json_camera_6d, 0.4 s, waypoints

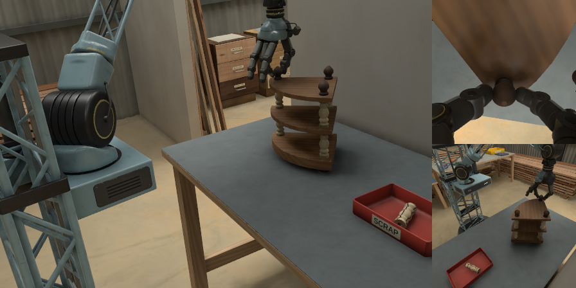R 211 -256 1543, 9 92 39, -80 30 -51, 26, tips 0 -26 176, 30 96 176, 0 24 178, -30 95 176. Base. Camera 684, -10 -91 -39
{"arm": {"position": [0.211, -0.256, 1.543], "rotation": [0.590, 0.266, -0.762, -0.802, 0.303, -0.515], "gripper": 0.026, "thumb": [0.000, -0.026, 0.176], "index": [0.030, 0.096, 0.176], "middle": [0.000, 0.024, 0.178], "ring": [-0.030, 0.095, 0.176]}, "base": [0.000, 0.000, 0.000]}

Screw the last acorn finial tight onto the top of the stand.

{"arm": {"position": [0.211, -0.256, 1.543], "rotation": [0.664, 0.237, -0.710, -0.742, 0.327, -0.585], "gripper": 0.029, "thumb": [0.000, -0.028, 0.176], "index": [0.030, 0.096, 0.176], "middle": [0.000, 0.026, 0.178], "ring": [-0.030, 0.095, 0.176]}, "base": [0.000, 0.000, 0.000]}
